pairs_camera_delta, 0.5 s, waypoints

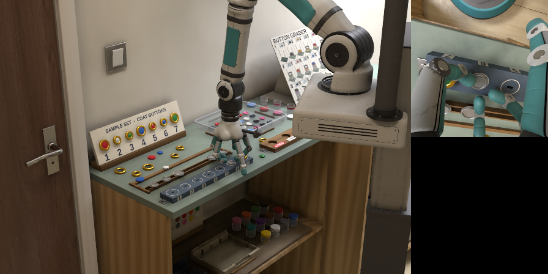R 80 78 2137, 0 92 40, -99 5 -10, 28, tips 0 -22 133, 98 -32 140, 13 18 133, -13 17 132, -97 -32 141. Base. Camera 955, -1 -92 -40

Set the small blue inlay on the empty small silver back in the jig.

position x=-115 y=-34 z=-11 rotation rx=-6.0 ry=+3.5 rz=+4.0 grip=-1 thumb thumb_x=+0 thumb_y=+2 thumb_z=+0 index index_x=+15 index_y=-5 index_z=-11 middle middle_x=+0 middle_y=-1 middle_z=+0 ring ring_x=+1 ring_y=+0 ring_z=+0 little little_x=-16 little_y=-5 little_z=-11 | base forward=+0 left=+0 turn_left=+0.0
